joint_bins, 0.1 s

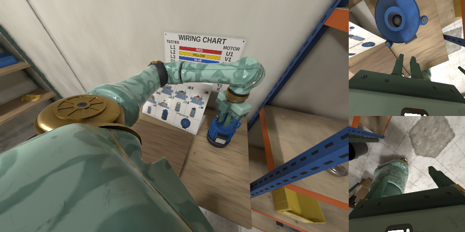R joints -10 43 -19 127 69 -114 81, 258 -288 -13, 0 -1 -100, -12 -99 1, 110. L joints 82 45 -72 107 127 -125 95, 458 211 232, -1 0 -100, -16 -99 0, 19. Torso joints 361. Base. Head 55 46. Camera 104 66 598, 40 57 -72, 82 -57 0

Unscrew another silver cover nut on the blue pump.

128 128 128 128 128 128 128 255 125 122 134 121 128 122 101 44 128 128 128 128 128 128
